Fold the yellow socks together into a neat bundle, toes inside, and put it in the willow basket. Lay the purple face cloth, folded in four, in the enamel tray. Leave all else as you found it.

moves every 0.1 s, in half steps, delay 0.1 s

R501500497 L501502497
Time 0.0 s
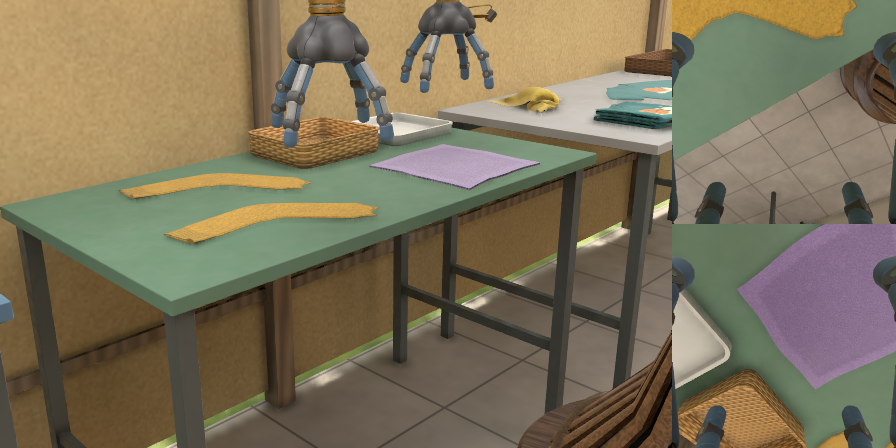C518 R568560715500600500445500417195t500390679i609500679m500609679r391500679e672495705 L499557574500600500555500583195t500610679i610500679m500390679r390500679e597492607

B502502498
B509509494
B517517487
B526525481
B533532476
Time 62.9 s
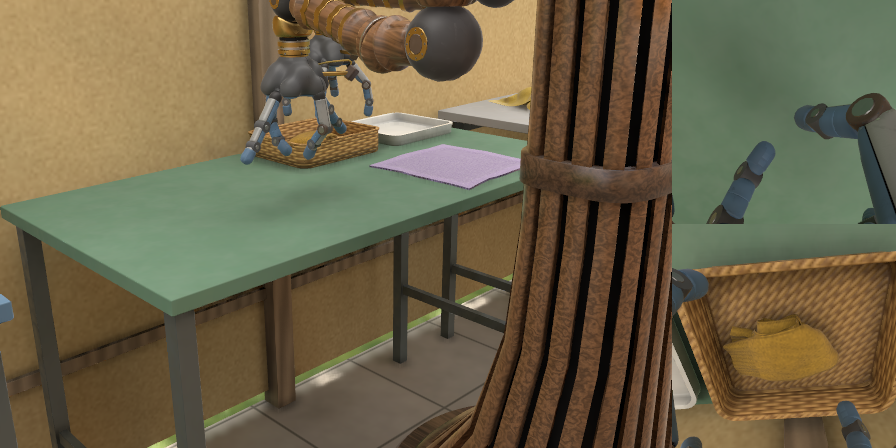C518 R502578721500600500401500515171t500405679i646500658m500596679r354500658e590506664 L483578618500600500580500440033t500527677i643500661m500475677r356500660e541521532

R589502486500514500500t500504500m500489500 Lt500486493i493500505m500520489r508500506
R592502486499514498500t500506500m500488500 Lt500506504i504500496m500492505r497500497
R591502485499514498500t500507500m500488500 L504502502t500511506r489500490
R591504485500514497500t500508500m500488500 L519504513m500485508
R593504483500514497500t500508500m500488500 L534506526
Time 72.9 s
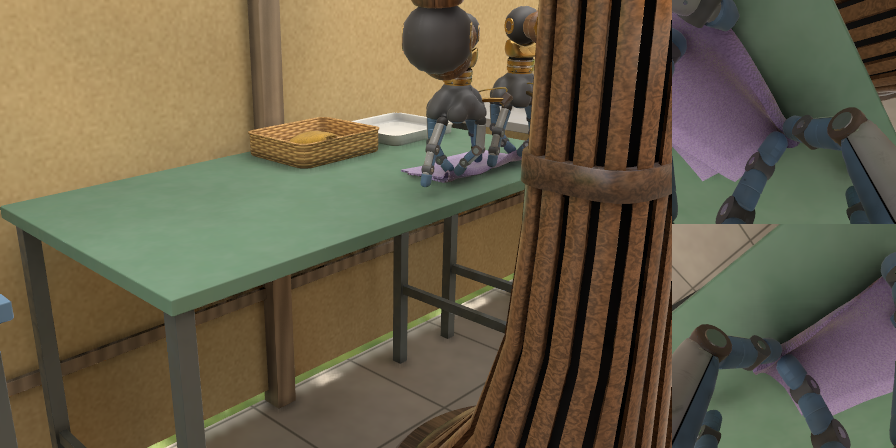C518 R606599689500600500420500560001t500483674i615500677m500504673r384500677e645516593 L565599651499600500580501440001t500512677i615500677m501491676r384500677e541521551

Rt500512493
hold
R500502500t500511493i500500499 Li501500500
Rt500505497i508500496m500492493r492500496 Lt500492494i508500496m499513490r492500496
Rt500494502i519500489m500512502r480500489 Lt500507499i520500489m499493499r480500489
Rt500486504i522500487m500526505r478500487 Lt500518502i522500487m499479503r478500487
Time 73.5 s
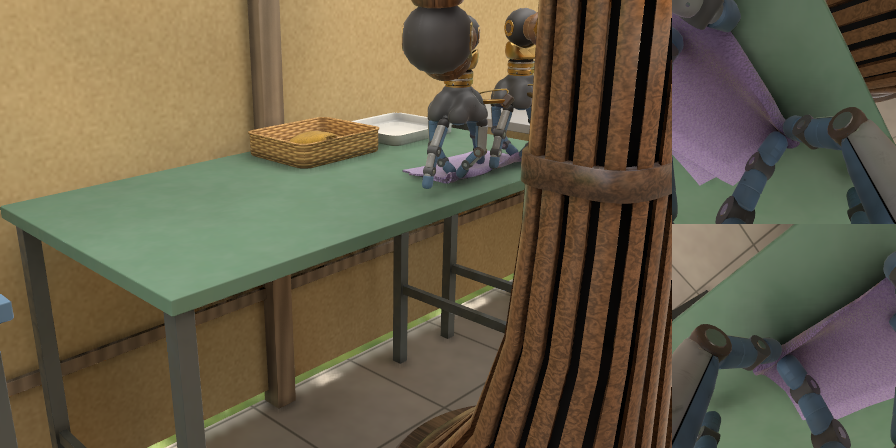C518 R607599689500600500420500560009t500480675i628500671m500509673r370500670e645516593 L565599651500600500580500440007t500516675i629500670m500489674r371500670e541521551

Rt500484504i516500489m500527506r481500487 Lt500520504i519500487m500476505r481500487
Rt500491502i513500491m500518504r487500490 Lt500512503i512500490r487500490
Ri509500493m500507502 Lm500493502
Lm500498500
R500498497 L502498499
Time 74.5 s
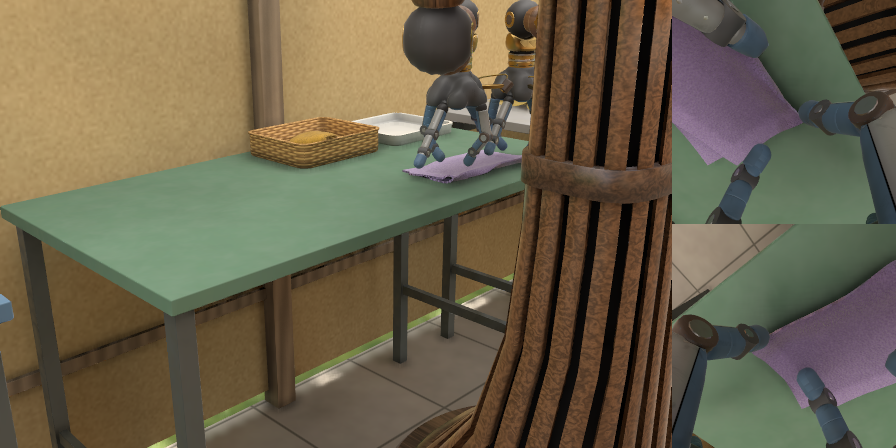C518 R606592689500600500420500560044t500468678i646500658m500532679r355500658e645515592 L563588650500600501580500440045t500532679i646500657m500468679r354500658e541521548

R482462491500482500500 L433472462
R467470485500464500500 L422482455
R456482482500446500500 L419486455
R455492480500438500500 L422490455
R456496482500438500500 L423490457
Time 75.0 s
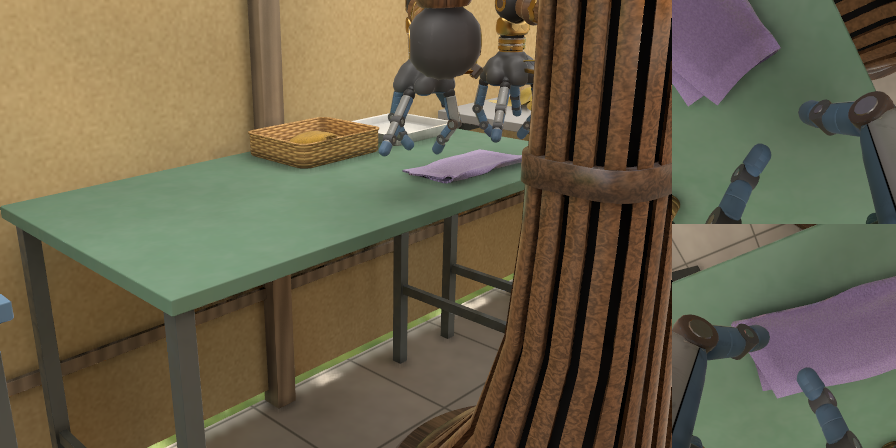C518 R597585685500600501403500525044t500468678i646500658m500532679r355500658e649515594 L543581639500600501580500440045t500532679i646500657m500468679r354500658e542521535

R459500482500438500500 L422488458
R462500482500438500500 L422488458
R466500484498440501500 L427490459e498498473
R469500487498440501500 L433490462498500501500e495498478
R471500487500438500500 L438490466
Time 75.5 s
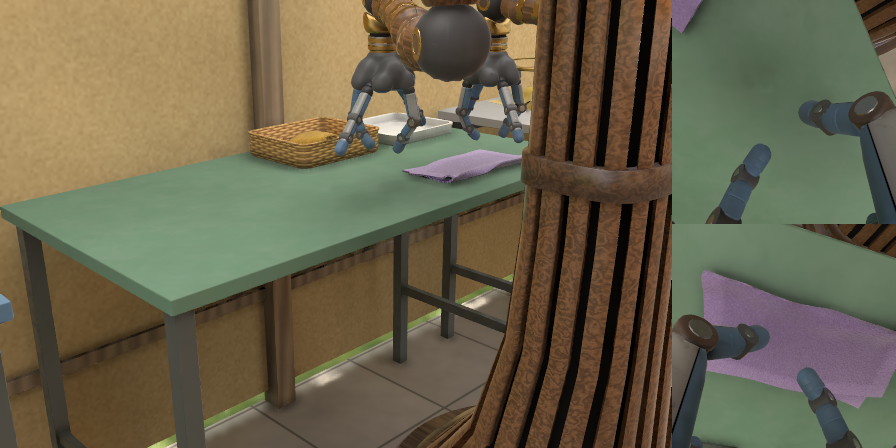C518 R587585681500600500406500467044t500468678i646500658m500532679r355500658e653516600 L522578628500600500580500440045t500532679i646500657m500468679r354500658e542520527

R474500488500438500500 L445492470
R478500489500440500500 L456494474
R481500492500444500500 L465496480
R489502496500464500500 L480498488
R499502498
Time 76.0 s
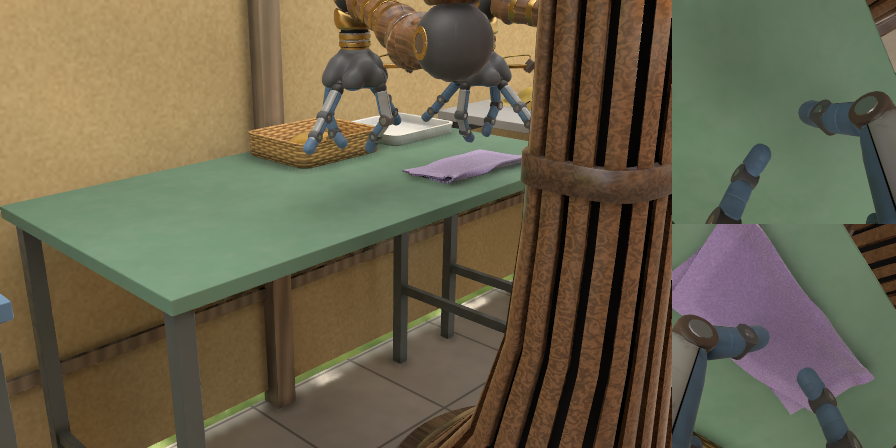C518 R581585678500600500434500425044t500468678i646500658m500532679r355500658e655516605 L511576622500600500580500440045t500532679i646500657m500468679r354500658e543520524

hold
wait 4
L500502500
hold
hold
hold
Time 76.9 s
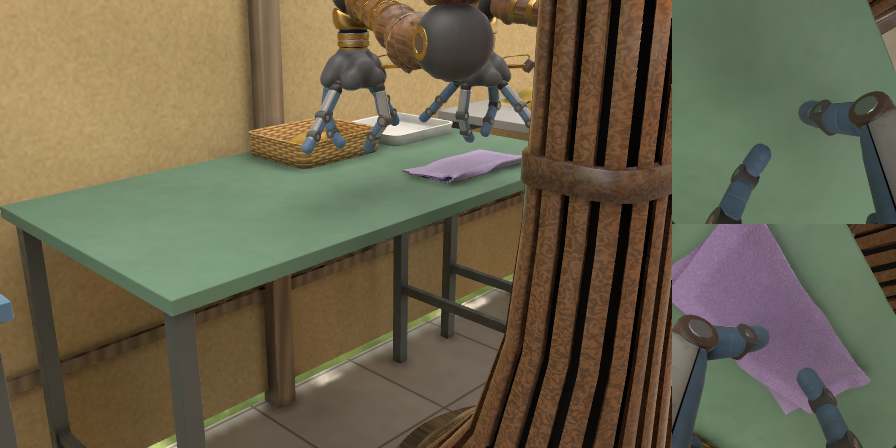C518 R582585678500600500434500425044t500468678i646500658m500532679r355500658e655516605 L511576622500600500580500440045t500532679i646500657m500468679r354500658e543520525

R502530496500502500500
R502558493500504500500
R502566493501504502500
R501560494
R500548497
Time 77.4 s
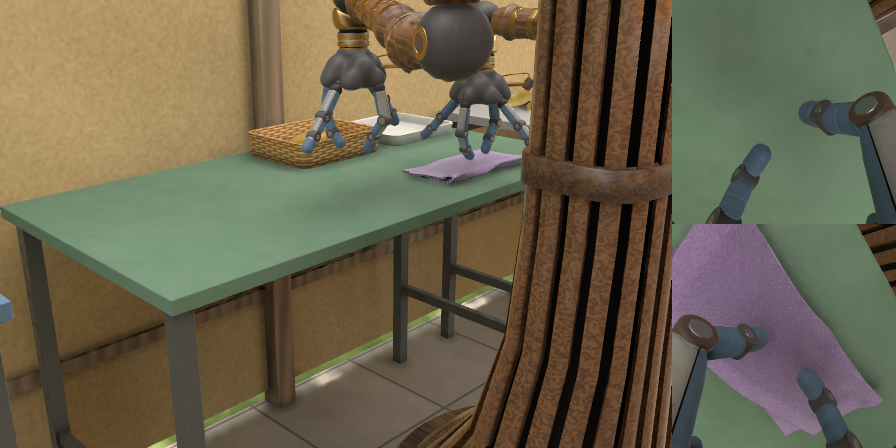C518 R582597677500600500433500426044t500468678i646500658m500532679r355500658e655516604 L511576622500600500580500440045t500532679i646500657m500468679r354500658e543520525

R500534500
R500520500
R503512497500502500500t500500501
Rt500501500i499500501m499497499
Rt500504498i495500505m499493497r503500502
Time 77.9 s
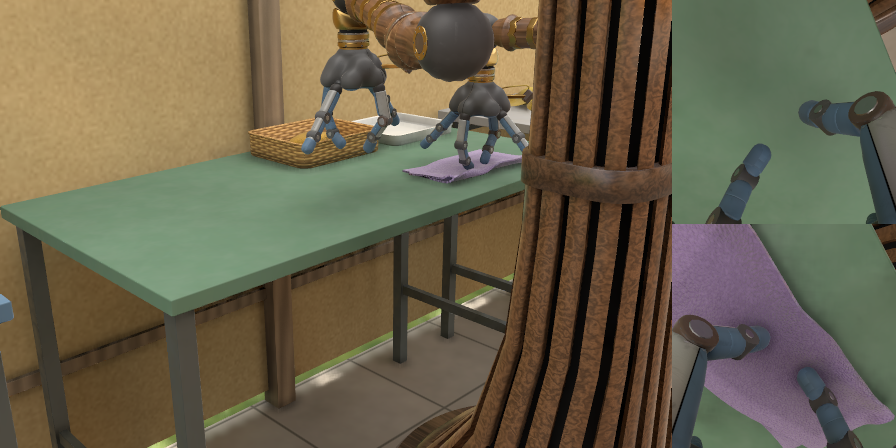C518 R582601677500600500432500427041t500469678i645500658m501530678r355500658e655516605 L511576622500600500580500440045t500532679i646500657m500468679r354500658e543520524

Rt500505498i492500506m499491497r508500506
Rt500505498i492500506m499492497r509500508
Rt500509496i492500506m500487494
Rt500514493i492500506m500479489r502500501
R500490497t500512494i492500505m500482490r504500503
